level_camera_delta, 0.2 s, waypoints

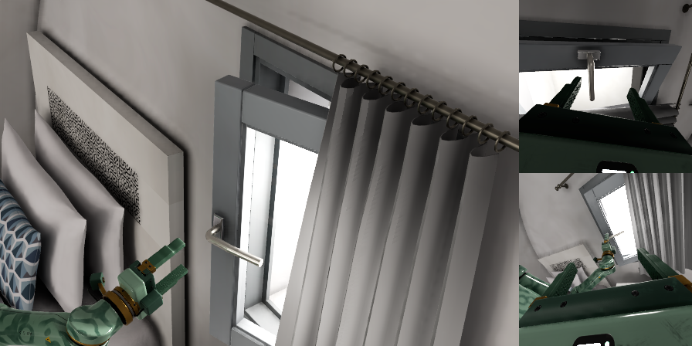R -322 620 494, 53 7 85, 82 21 -53, 110. L -110 745 878, 67 -24 70, -2 -95 -31, 83. Camera 1961, 3 53 85, 100 -6 0

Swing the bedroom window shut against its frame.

R500500501500500500500 L502501504496498500500
